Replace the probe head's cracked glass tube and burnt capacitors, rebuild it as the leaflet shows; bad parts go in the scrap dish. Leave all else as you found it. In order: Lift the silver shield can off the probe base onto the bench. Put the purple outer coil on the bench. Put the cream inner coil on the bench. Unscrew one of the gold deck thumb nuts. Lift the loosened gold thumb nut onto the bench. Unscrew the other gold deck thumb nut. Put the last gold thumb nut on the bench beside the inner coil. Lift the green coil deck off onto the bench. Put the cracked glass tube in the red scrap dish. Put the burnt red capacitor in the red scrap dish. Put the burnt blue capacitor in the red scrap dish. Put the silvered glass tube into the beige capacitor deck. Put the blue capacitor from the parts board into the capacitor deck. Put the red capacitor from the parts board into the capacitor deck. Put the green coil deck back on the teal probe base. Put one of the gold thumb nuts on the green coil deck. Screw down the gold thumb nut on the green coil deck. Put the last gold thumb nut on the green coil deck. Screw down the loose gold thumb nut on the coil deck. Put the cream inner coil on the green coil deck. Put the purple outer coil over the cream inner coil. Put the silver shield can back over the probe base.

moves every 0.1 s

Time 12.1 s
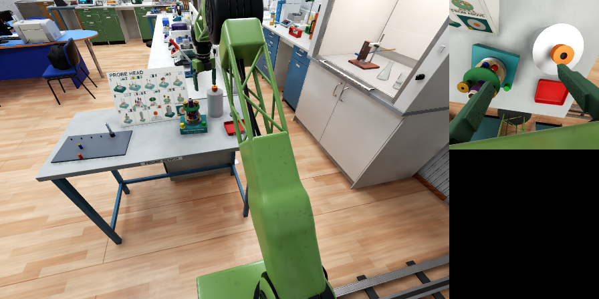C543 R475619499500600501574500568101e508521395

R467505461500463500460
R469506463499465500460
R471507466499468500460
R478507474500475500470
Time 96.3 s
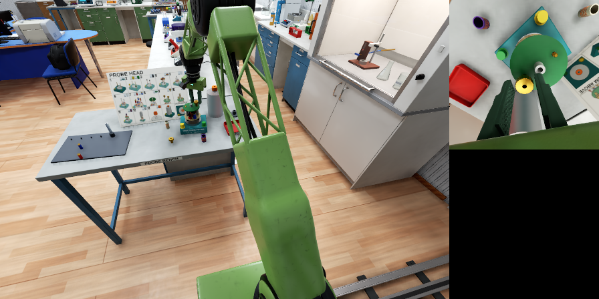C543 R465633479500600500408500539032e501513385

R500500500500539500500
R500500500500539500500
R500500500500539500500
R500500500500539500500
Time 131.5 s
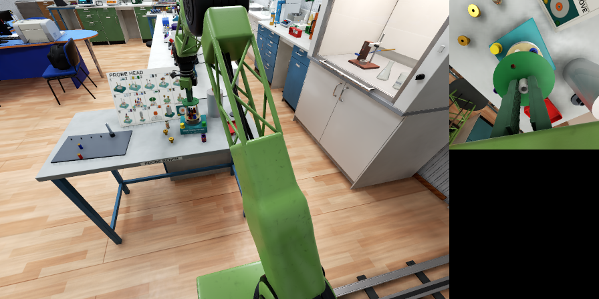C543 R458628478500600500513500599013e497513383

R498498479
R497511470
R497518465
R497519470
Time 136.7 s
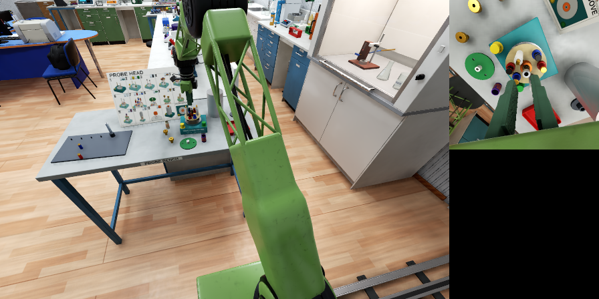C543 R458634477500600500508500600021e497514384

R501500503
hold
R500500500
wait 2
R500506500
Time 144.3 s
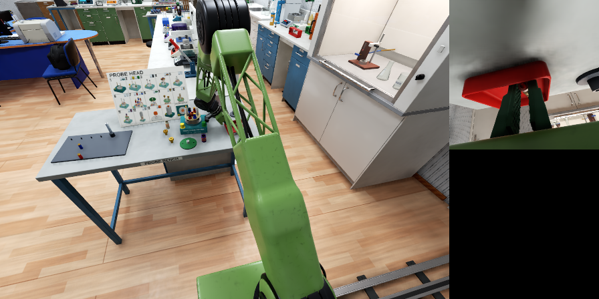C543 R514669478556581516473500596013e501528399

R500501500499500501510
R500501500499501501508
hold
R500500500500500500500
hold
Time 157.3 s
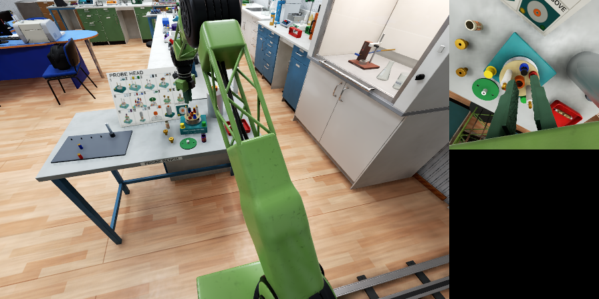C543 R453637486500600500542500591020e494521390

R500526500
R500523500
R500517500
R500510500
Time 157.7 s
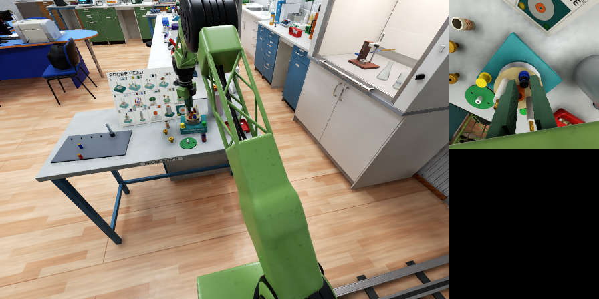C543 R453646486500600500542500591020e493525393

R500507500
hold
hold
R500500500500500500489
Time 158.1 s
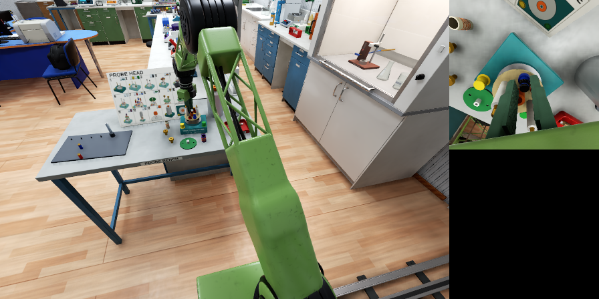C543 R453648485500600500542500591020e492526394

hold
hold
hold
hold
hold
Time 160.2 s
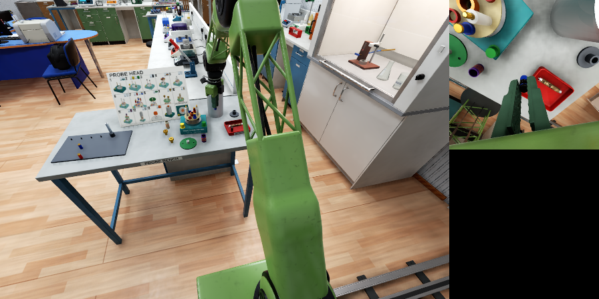C543 R493639477499600500542500591012e514509385

R545520489
R545519489
R545518490
R543519490
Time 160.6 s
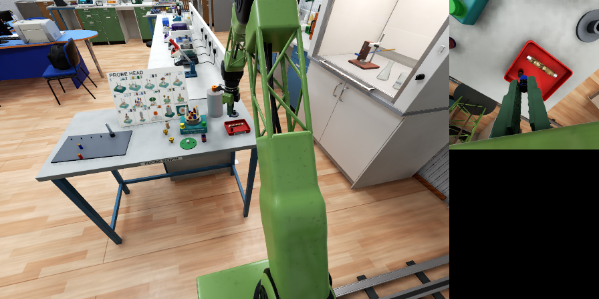C543 R513648472499600500542500591012e525508386

R533520492
R522521495
R512520498
R506518499
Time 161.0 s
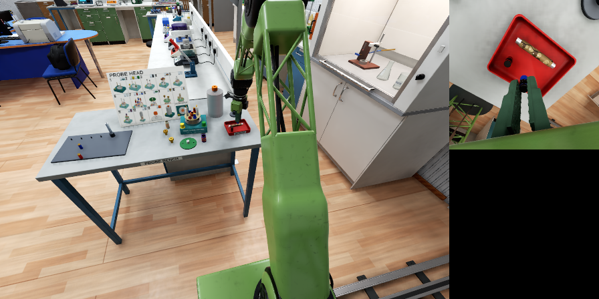C543 R522657470499600500542500591012e531511389

R502512499
R501508500
hold
hold
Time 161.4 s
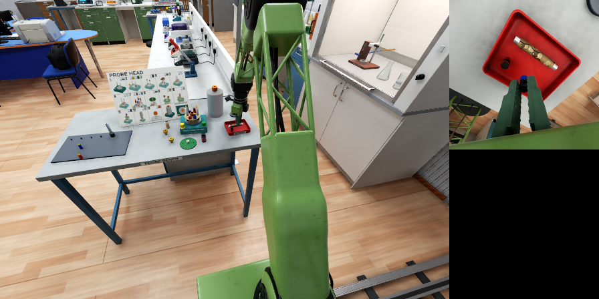C543 R522660470500600500542500591012e531512391

hold
R502507499
R505514497
R504516498
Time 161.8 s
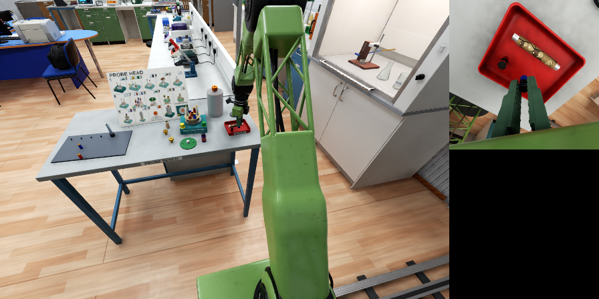C543 R523664469500600500542500591012e531514392

R502514499
R501511499
R500507500
R500503500
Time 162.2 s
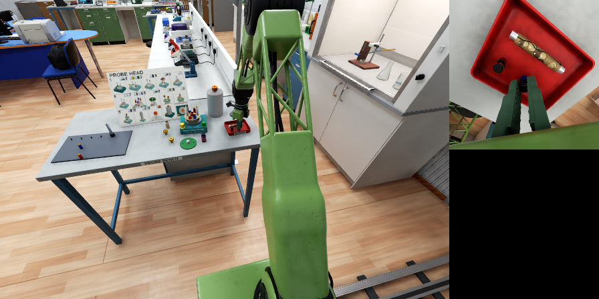C543 R524668469500600500542500591012e531516395

R500501500500500500508
R500500500
hold
hold
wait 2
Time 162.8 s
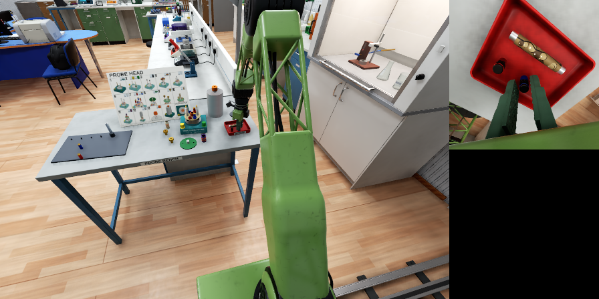C543 R524668469500600500542500591020e531516395

R500492500
R500482500
R500472499
R500467500
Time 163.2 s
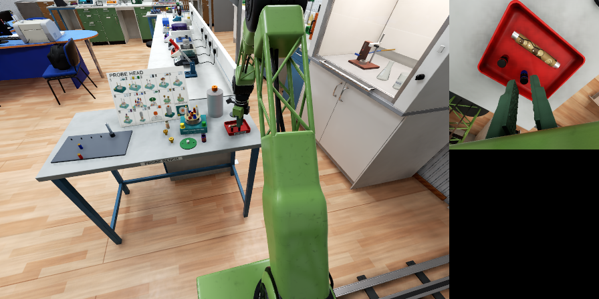C543 R524661469500600500542500591020e532512391

R500470500
R500479500
R500488500
R500493500
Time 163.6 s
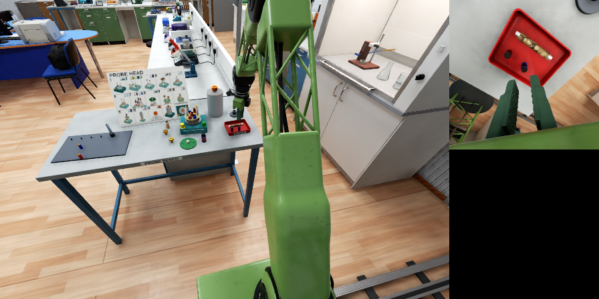C543 R524651469500600500542500591020e532508386

hold
R500499500
hold
hold
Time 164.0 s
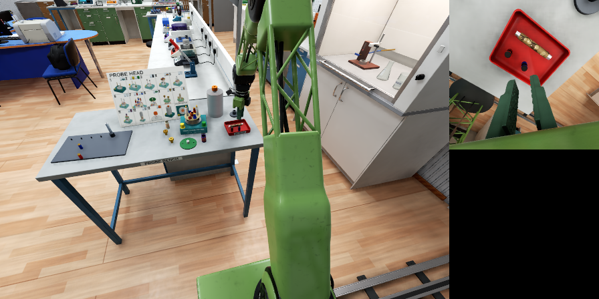C543 R524650469500600500542500591020e532507386

B500501504
B500503516
B500506532
B500509547
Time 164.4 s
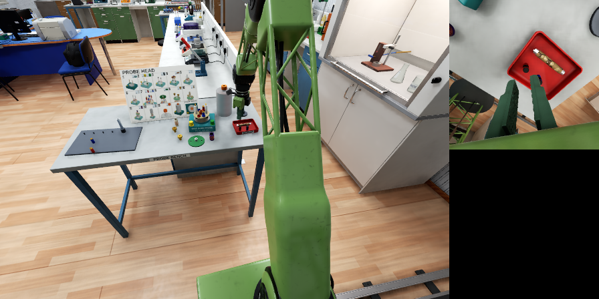C543 R524650469499600500542500591020e535507386

B501511558
B502512565
B501512566
B502511562
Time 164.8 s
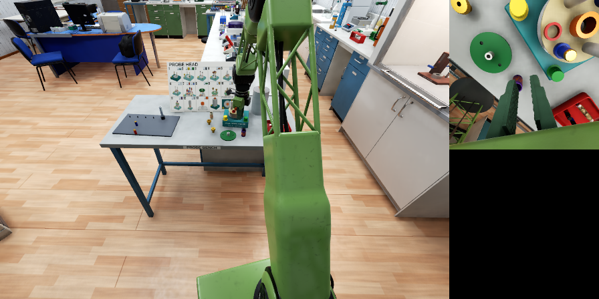C543 R524650469500600500542500591020e532507386

B503509554
B502507542
R500499499500500500500 B501505528
R501500501
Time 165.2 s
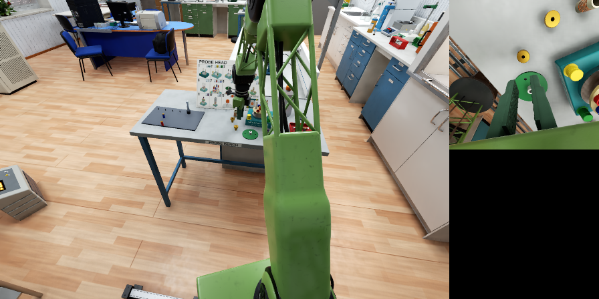C543 R524650469500600500542500591020e532507386

hold
hold
hold
hold
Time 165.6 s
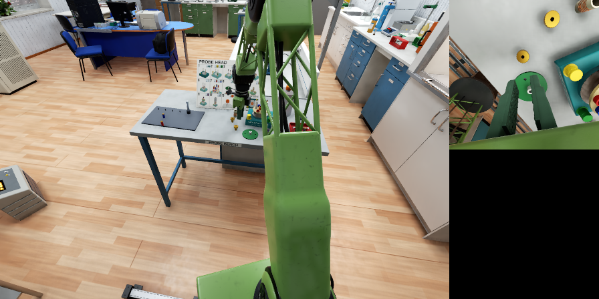C543 R524650469500600500542500591020e532507386

hold
R492499505
R482497510500501500500
R469496517500502500500
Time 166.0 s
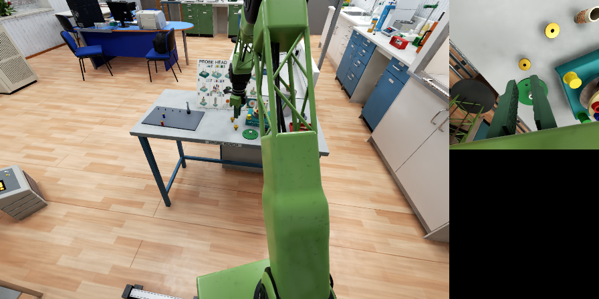C543 R518649472500600500543500590020e530508387

R460494523500502500500
R455494526500502500500
R455493526500502500500
R456493525500502500500
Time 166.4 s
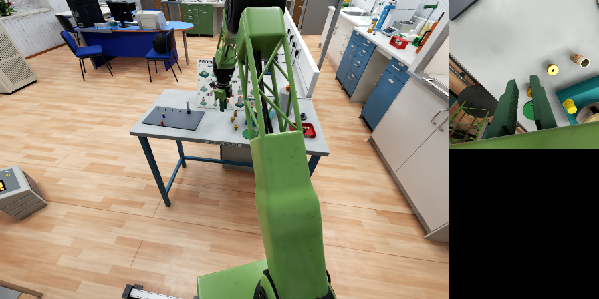C543 R499646484500600499546500589020e519514391

R455494526500502500500
R455494526501502500500
R455494526501502501500
R455494526500502501500
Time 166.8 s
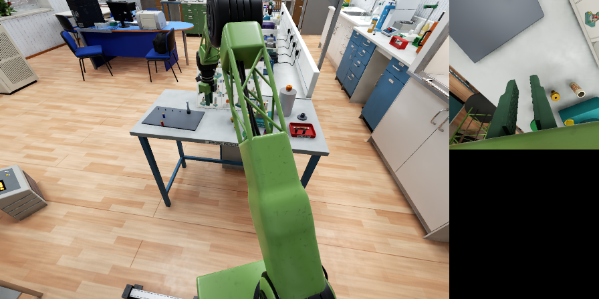C543 R479643495500600500549500587020e508523397

R456493526500503500500
R455494525501503500500
R456494525
R457494525500502500500
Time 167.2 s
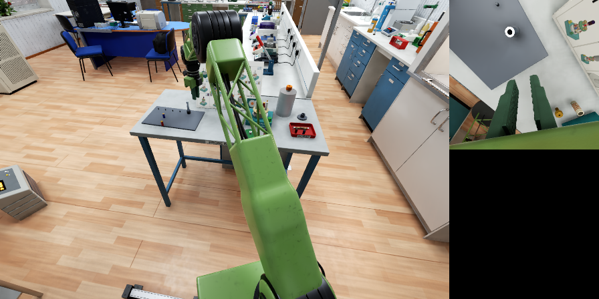C543 R459640506500600500552500585020e497535403

R461495523500502500500
R469496518
R479497512501501501500
R487498508
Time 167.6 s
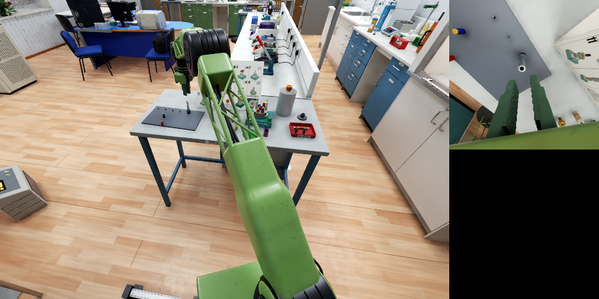C543 R447638513500600500554500584020e489547409

R492499504
hold
hold
hold
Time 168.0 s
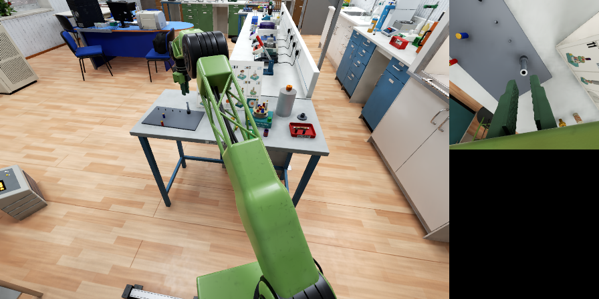C543 R445638514500600500554500584020e488549409

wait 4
R500499501
hold
hold
hold
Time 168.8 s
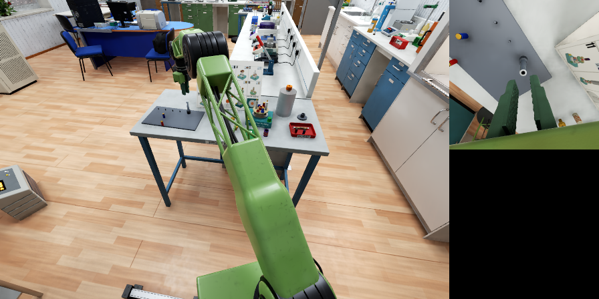C543 R445638514500600500554500584020e488549409

R501508499
R501517498
R501524498
R501527498
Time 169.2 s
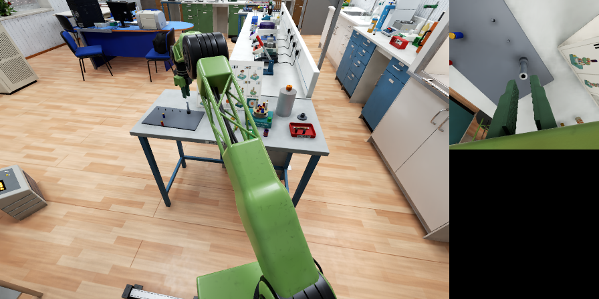C543 R446645513500600500554500584020e488550410

R500523499
R500518499
R500511499
R500507500
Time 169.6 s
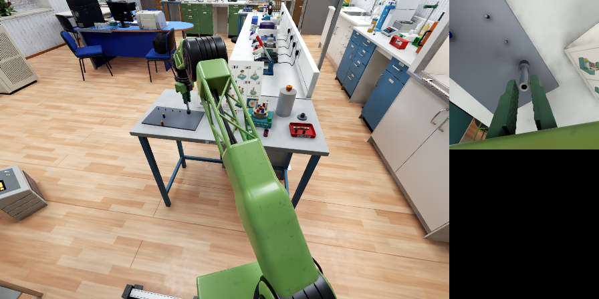C543 R446653513500600500554500584020e487552411

hold
R500501500
R500500500500500500490
hold
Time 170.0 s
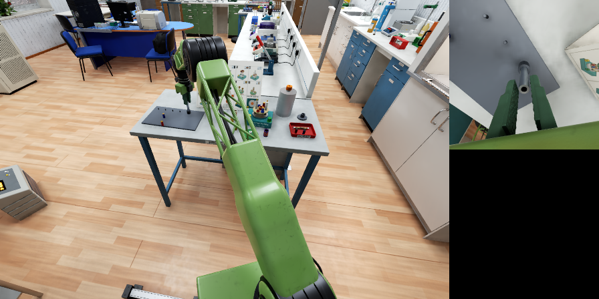C543 R446654513500600500554500584019e487553411

hold
hold
hold
hold
R500491500
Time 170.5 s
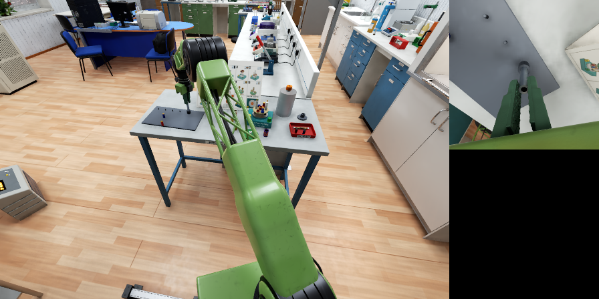C543 R446653513500600500554500584013e487553411

R500480500
R500470500
R503466500
R516470497
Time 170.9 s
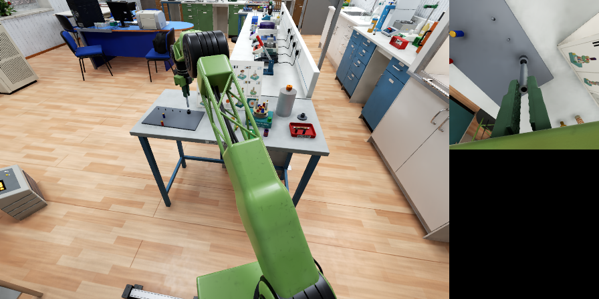C543 R446642513500600500554500584013e488548409

R531476494500498500500
R543482493500497500500
R549485492500497500500
R551486491499497500500
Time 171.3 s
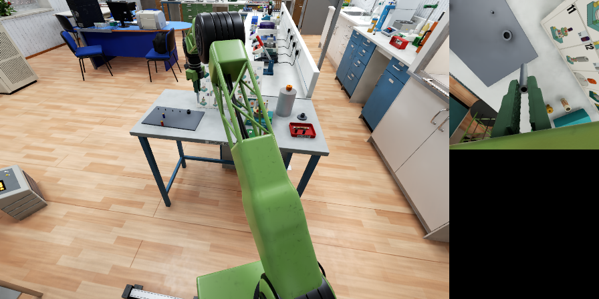C543 R466632510500600500550500586013e499536405

R551486491499497500500
R551486491500497500500
R552485491500497499500
R552486491500497499500
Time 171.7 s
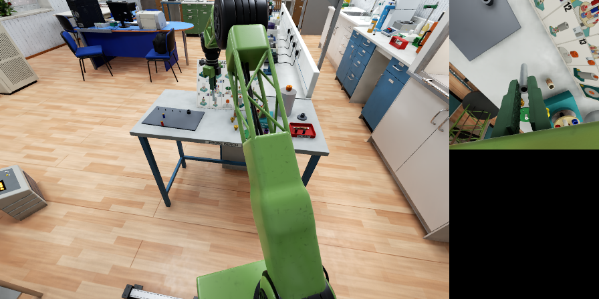C543 R489626506500600500546500589013e512525400

R551487492500496500500
R551485491500496500500
R551485491499497500500
R551486491499497499500
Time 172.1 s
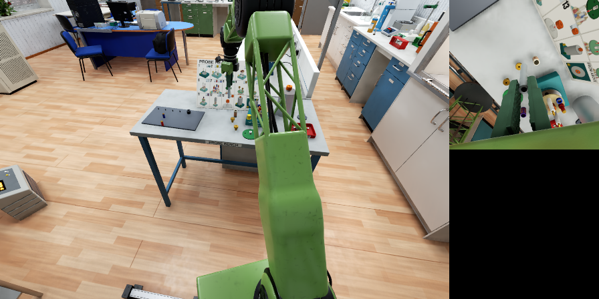C543 R509621502499600500542500591013e526517395

R552486492500497499500
R551486491500497500500
R551485491500497500500
R551486491500497500500
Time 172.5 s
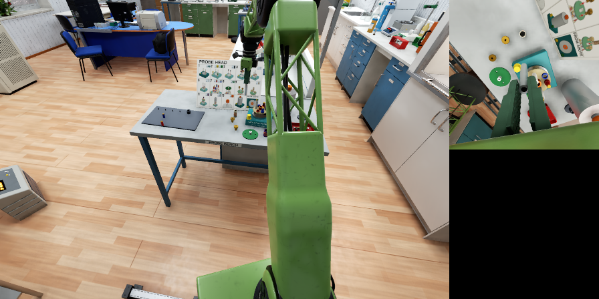C543 R532614498500600500537500593013e538511390

R550487492500497500500
R546491492500497499500
R538498493500497499500
R525507496
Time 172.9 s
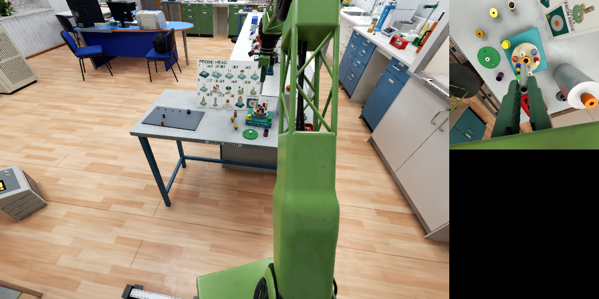C543 R552611495500600500533500594013e548507386

R513514498
R504514500
R501509500
R500504500
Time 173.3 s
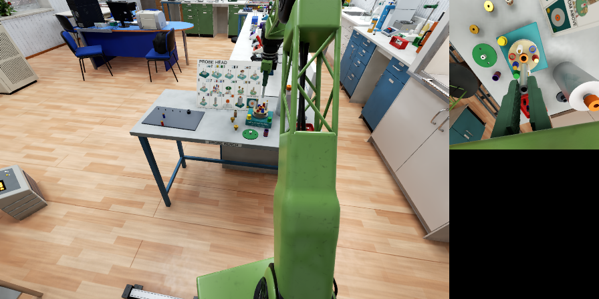C543 R556616494500600500533500595013e550508387

hold
hold
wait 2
R500506500
R500513500
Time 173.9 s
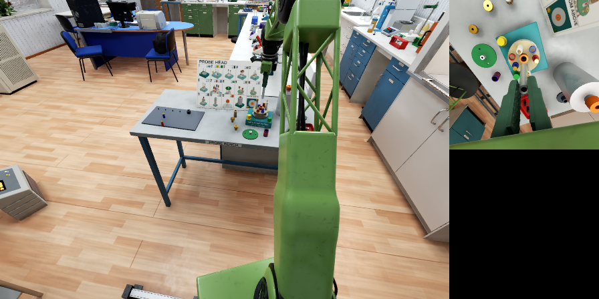C543 R556618494500600500533500594013e550509388

R500520500
R500522500
R500519500
R500514500
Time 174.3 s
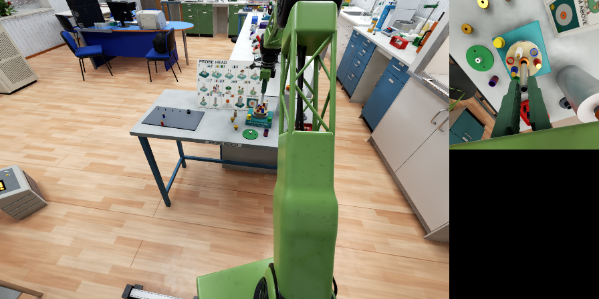C543 R556627494500600500533500594013e550511391

R500508500
R500505500
hold
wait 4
R500502500
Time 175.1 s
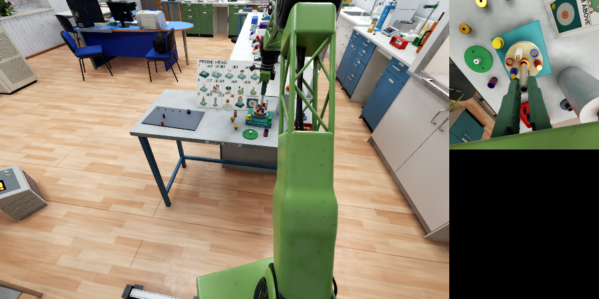C543 R556628494500600500533500594013e550512391

R500504500
R500505500
R500505500
R500505500
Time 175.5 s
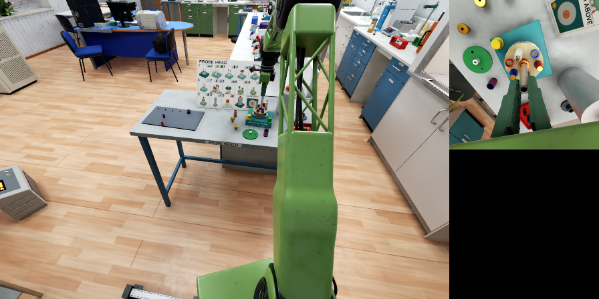C543 R556630494500600500533500594013e550513392

R500505500
R500505499
R500506500
R500506500
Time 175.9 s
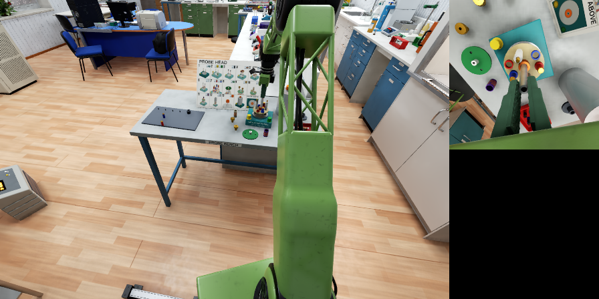C543 R556633494500600500533500594013e550514393

R500505500
R500504500
R500505500
R500506500
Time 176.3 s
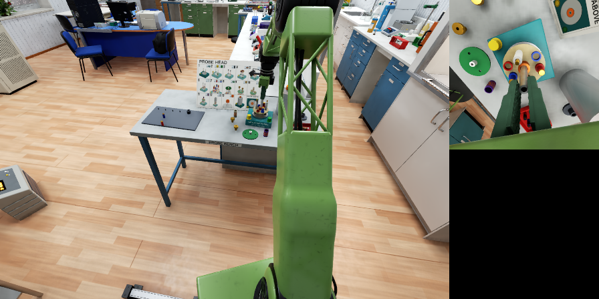C543 R556635494500600500533500594013e550515394

R500505500
R500505500
R499505500
R499505500
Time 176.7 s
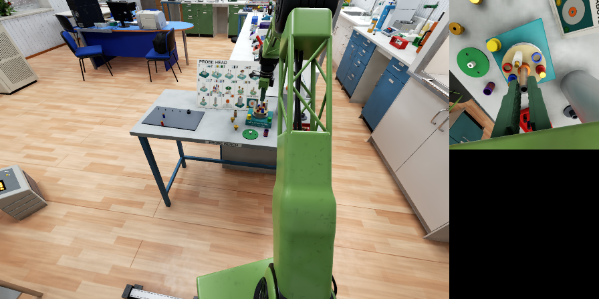C543 R556637494500600500533500594013e550515395

R500506500
R501506500
R500506500
R500505500
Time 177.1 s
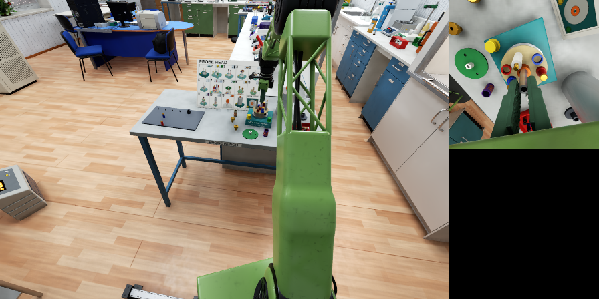C543 R556640494500600500533500594013e550516396

R500505500
R500505500
R500506500
R500506500
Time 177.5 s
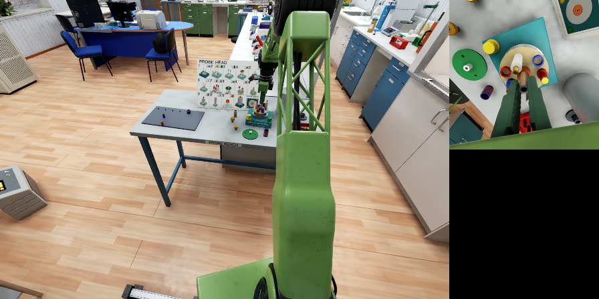C543 R556642494500600500533500594013e550517396

R500505500
R500504500
R500504500
R500504500
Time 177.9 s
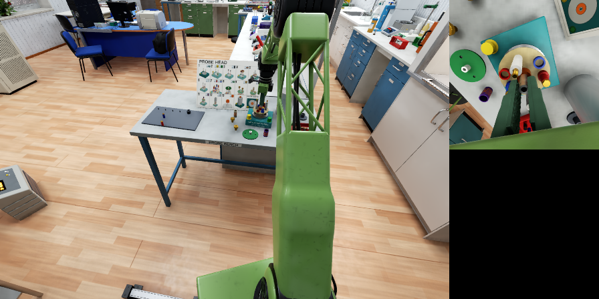C543 R556645494500600500533500594013e550518397

hold
hold
R500500500500500500509
hold
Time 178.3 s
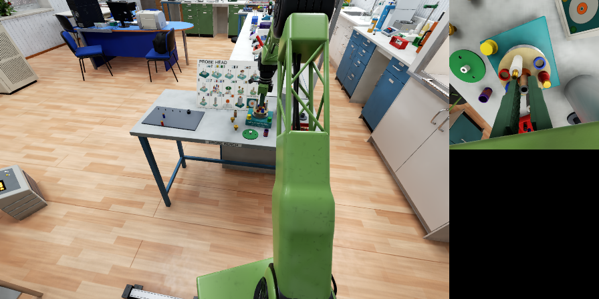C543 R556645494500600500533500594019e550518397

hold
hold
hold
hold
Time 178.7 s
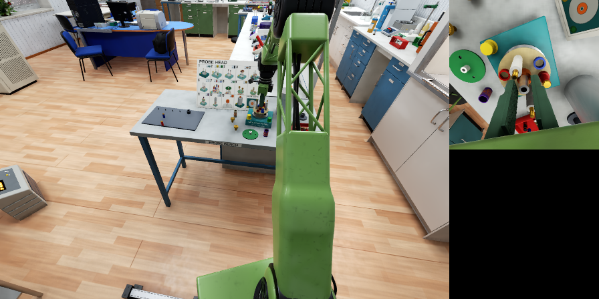C543 R556645494500600500533500594022e550518397

hold
R500490500
R500479500
R500465500
